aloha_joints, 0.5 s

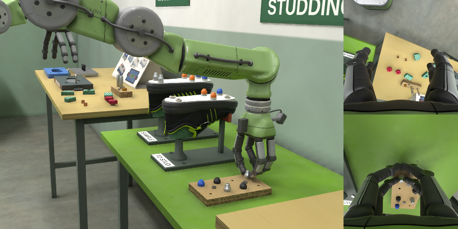R joints 24 30 30 22 150 98 -131, 583 -417 794, 0 0 -100, -21 -98 0, 0, tips 18 -7 146, 18 6 146, -18 15 146, -18 -12 146. L joints 21 -9 83 45 105 165 -6, 484 350 1006, 0 0 -100, 0 100 0, 126, tips 18 74 147, 18 -74 147, -18 -74 147, -18 74 147. Torso joints 738. Base. Camera -193 -936 1159, 67 70 -24, 73 -69 2
[0.364, -0.165, 1.447, 0.784, 1.827, 2.882, -0.104, 1.00, 0.018, 0.074, 0.147, 0.018, -0.074, 0.147, -0.018, -0.074, 0.147, -0.018, 0.074, 0.147, 0.413, 0.530, 0.517, 0.381, 2.619, 1.710, -2.290, 0.00, 0.018, -0.007, 0.146, 0.018, 0.006, 0.146, -0.018, 0.015, 0.146, -0.018, -0.012, 0.146, 0.738, 0.000, 0.000, 0.000]

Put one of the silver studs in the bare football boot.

[0.363, -0.165, 1.447, 0.783, 1.827, 2.882, -0.104, 1.00, 0.018, 0.074, 0.147, 0.018, -0.074, 0.147, -0.018, -0.074, 0.147, -0.018, 0.074, 0.147, 0.415, 0.506, 0.573, 0.388, 2.601, 1.768, -2.319, 0.00, 0.018, -0.005, 0.145, 0.018, 0.003, 0.144, -0.018, 0.010, 0.144, -0.018, -0.007, 0.145, 0.738, 0.000, 0.000, 0.000]
